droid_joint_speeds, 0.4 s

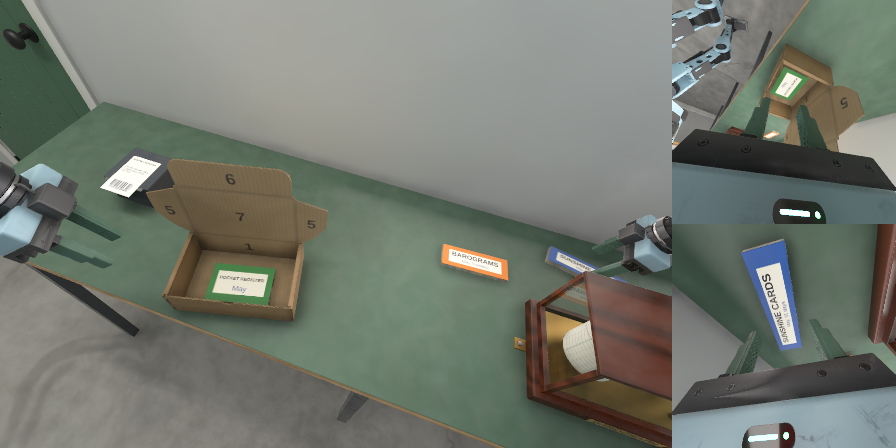R joints 57 78 -60 60 104 -69 -70, 399 -669 915, 19 18 -97, -71 71 -1, 68. L joints 100 53 -86 85 114 -82 -63, 507 269 1080, -5 -45 -89, 100 -7 -1, 38. Torso joints 505. Base. Camera 191 21 1500, 57 -18 -80, -22 -97 6

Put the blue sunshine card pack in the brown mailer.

[-0.02, -0.01, 0.00, -0.03, 0.02, 0.02, -0.03, 0.38, 0.00, 0.00, 0.00, 0.00, 0.00, 0.00, 0.00, 0.66, 0.000, 0.000, 0.000, 0.000]
